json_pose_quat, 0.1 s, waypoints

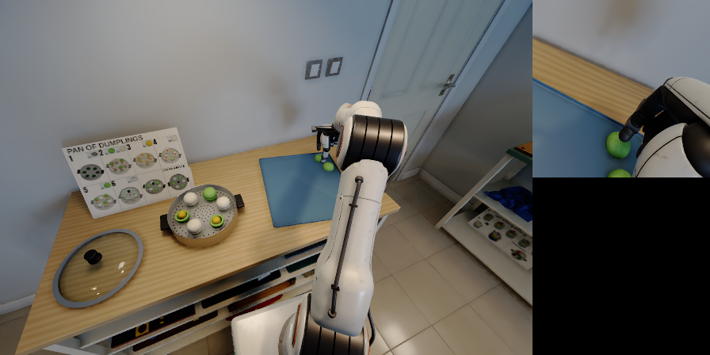R 723 -353 120, -1 2 -100, 96 -26 -1, 48, tips 21 19 176, 21 114 178, 9 62 105, -14 57 93, -30 55 84. Base. Camera 20 131 748, 69 -20 -70, -29 -96 0
{"arm": {"position": [0.723, -0.353, 0.120], "rotation": [0.008, -0.795, -0.607, -0.003], "gripper": 0.048, "thumb": [0.021, 0.019, 0.176], "index": [0.021, 0.114, 0.178], "middle": [0.009, 0.062, 0.105], "ring": [-0.014, 0.057, 0.093], "little": [-0.030, 0.055, 0.084]}, "base": [0.000, 0.000, 0.000]}

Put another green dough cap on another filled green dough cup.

{"arm": {"position": [0.730, -0.412, 0.086], "rotation": [0.000, -0.848, -0.529, 0.002], "middle": [0.009, 0.062, 0.104], "ring": [-0.014, 0.057, 0.094]}}
